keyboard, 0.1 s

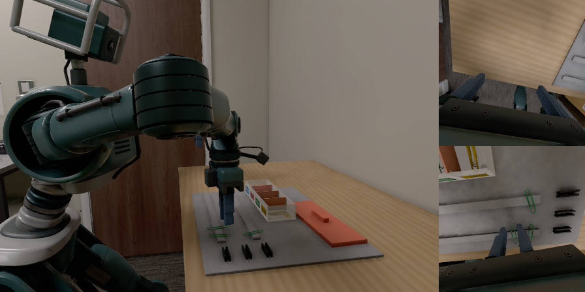R 11 268 633, 1 100 -1, 27 -1 -96, 22. L -84 159 1082, 0 100 0, 16 0 -99, 110. Base. Camera 305, 0 16 99, 100 2 0

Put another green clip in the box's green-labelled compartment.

R> d1 f6
